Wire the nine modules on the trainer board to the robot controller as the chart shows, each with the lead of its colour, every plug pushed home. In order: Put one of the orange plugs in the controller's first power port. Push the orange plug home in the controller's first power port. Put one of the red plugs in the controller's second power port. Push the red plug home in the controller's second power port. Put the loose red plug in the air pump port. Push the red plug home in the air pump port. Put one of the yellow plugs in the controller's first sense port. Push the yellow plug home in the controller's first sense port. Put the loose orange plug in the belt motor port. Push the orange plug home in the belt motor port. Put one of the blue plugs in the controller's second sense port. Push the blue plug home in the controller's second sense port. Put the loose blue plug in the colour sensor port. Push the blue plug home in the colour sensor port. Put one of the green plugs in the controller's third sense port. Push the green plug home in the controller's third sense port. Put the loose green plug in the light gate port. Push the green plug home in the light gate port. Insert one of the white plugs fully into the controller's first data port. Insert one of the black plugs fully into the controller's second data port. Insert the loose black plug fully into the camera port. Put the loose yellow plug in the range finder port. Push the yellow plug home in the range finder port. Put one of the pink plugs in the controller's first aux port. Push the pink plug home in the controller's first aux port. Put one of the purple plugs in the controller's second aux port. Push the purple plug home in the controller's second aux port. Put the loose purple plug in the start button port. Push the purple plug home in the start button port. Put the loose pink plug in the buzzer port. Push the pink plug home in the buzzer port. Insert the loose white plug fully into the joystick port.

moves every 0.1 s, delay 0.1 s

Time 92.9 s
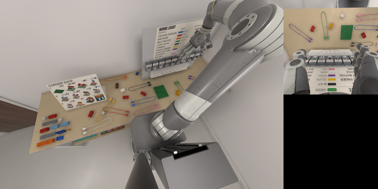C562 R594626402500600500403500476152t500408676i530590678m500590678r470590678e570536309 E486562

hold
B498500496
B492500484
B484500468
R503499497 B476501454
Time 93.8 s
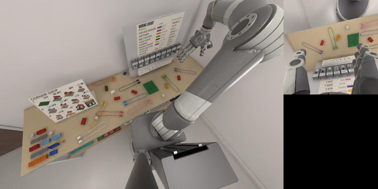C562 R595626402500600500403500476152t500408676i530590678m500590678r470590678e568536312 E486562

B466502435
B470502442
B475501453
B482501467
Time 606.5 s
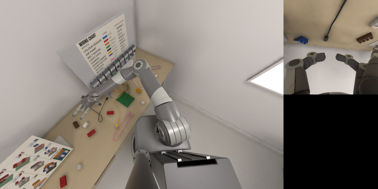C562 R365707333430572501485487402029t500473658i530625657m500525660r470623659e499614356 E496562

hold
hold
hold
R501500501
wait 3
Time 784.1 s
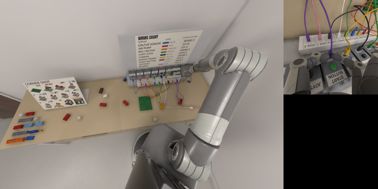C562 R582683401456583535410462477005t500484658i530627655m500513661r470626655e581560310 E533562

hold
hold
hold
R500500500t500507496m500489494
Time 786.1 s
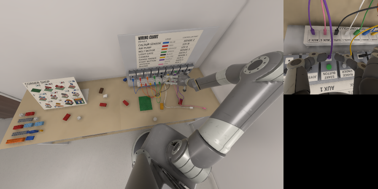C562 R582686396475563574404490475020t500477658i530625657m500521661r470625656e596555297 E533562

hold
hold
hold
Rt500505500m500494499
hold
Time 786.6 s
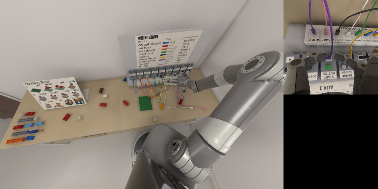C562 R582686396476561576403493476020t500477658i530625657m500521661r470625656e595556299 E533562

Rt500505500
Rt500499500m500499500
Rt500503498i500498502m500493497r500498503
Rt500502500i500499500m500499500r500500501
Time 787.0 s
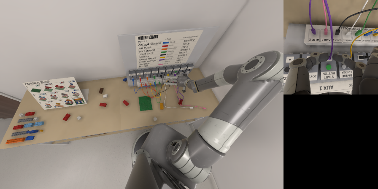C562 R582686396476561576403493476010t500481658i530625657m500515660r470625656e595556298 E533562

Rt500504498i500498502m500494497r500497503
Rt500501501i500501499m500502502r500499501
Ri500504496r500501499
R500499502i500503497
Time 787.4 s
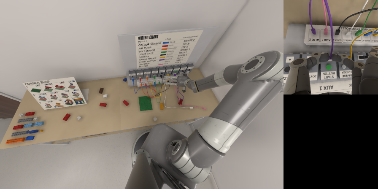C562 R582686396476561576403493476004t500484657i530622659m500512659r470622660e595556298 E533562

R500499503i500503497
R499500504i500504496m500501500
R499500504
R499500504
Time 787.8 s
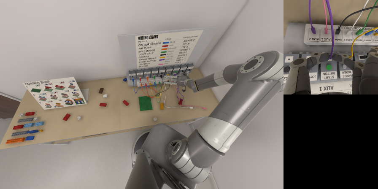C562 R582686397476561576403493476007t500484658i530622660m500514660r470623659e594556299 E533562

R499499505i500503497
R498499506
R498499507
R497499509t500498502
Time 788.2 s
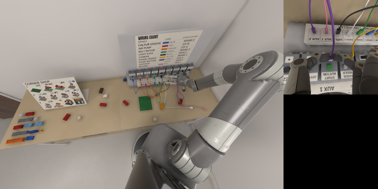C562 R582686398477561576403493476006t500485656i530621660m500514660r470623659e594557300 E533562

R496499511t500497503i500503497
R495499513
R494499514t500496505
Rt500495506i500503497
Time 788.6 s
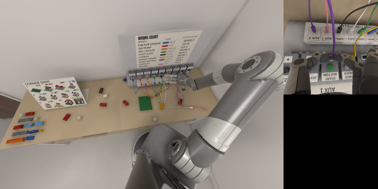C562 R582686400477561576403493477005t500486654i530620661m500514660r470623659e594557301 E533562

Rt500495505i500505496m500498499r500502498
R495499504t500498503i500503497m500495498r500500499
R496499501t500500502i500499501m500492496r500496504
R497500501t500501501i500494505r500493506
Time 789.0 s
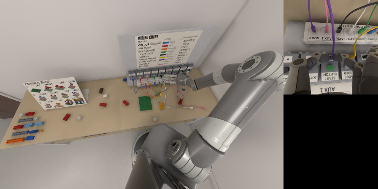C562 R582686400477561576403493476004t500485655i530620661m500513660r470620661e594557300 E533562

R498500502i500493506m500494497r500492506
Rt500501501i500493505m500496498r500492506
Rt500500502i500496503m500497499r500496503
R498500502i500499500
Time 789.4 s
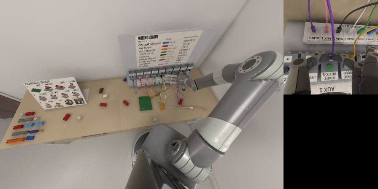C562 R582686399477561576403493476004t500485655i530612668m500512660r470612668e594557300 E533562

R498498500t500496502i500504497m500502499r500504497
R499495495t500491503i500509493m500509500r500510492
R501489487t500488503i500512490m500513501r500511491
R504482477t500491501i500509492
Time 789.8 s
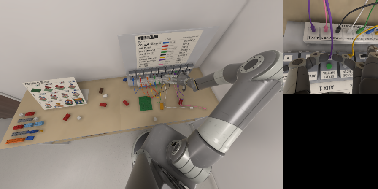C562 R582684397477561576403493476014t500480658i530617663m500517659r470618663e594556299 E533562

R506475467r500505495
R508472462498502499500
R513475461495507499500
R518482463492512499500
